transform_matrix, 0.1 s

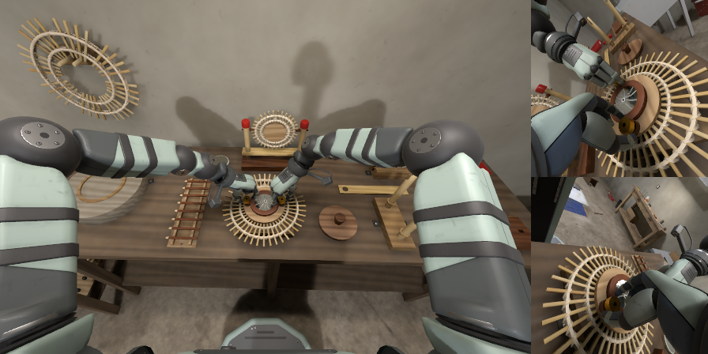R 505 -52 80, 0 -1 -100, -43 90 -1, 19, tips 13 17 105, 13 61 105, 5 37 62, -8 34 55. L 511 61 77, -1 0 -100, -32 95 1, 19, tips 12 -17 104, 13 -61 105, 5 -36 61, -8 -34 55. Base. Head 0 50. Camera 132 1 648, 64 0 -77, 0 -100 0
right matrix: -0.901 -0.433 0.003 0.505 -0.433 0.901 -0.012 -0.052 0.003 -0.012 -1.000 0.080; gripper: 0.019; thumb: 0.013 0.017 0.105; index: 0.013 0.061 0.105; middle: 0.005 0.037 0.062; ring: -0.008 0.034 0.055
left matrix: -0.947 -0.321 -0.009 0.511 -0.321 0.947 0.005 0.061 0.007 0.007 -1.000 0.077; gripper: 0.019; thumb: 0.012 -0.017 0.104; index: 0.013 -0.061 0.105; middle: 0.005 -0.036 0.061; ring: -0.008 -0.034 0.055
base: 0.000 0.000 0.000
head: -0.001 0.879

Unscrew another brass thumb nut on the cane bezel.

right matrix: -0.999 0.050 -0.002 0.505 0.050 0.999 -0.003 -0.052 0.001 -0.003 -1.000 0.079; thumb: 0.013 0.019 0.105
left matrix: -0.984 0.180 -0.008 0.510 0.180 0.984 0.000 0.059 0.008 -0.002 -1.000 0.076; gripper: 0.018; thumb: 0.012 -0.018 0.104; index: 0.012 -0.060 0.105; middle: 0.005 -0.036 0.062
